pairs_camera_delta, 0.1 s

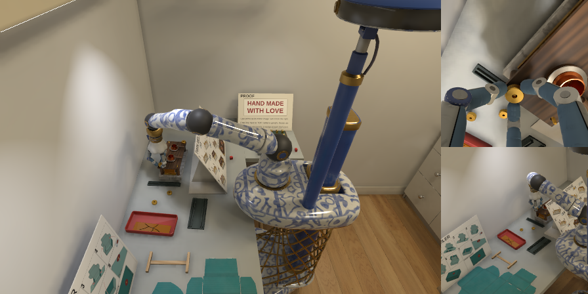R -304 83 1327, -1 79 61, 99 -8 11, 23, tips 0 -19 145, 18 7 146, -18 9 146. Base. Camera 993, 1 -78 -62

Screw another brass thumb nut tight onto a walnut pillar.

position x=+0 y=+0 z=+0 rotation rx=+0.0 ry=+0.1 rz=+0.0 grip=+4 thumb thumb_x=+0 thumb_y=-2 thumb_z=+0 index index_x=+1 index_y=+2 index_z=+0 middle middle_x=-1 middle_y=+1 middle_z=+0 | base forward=+0 left=+0 turn_left=+0.0
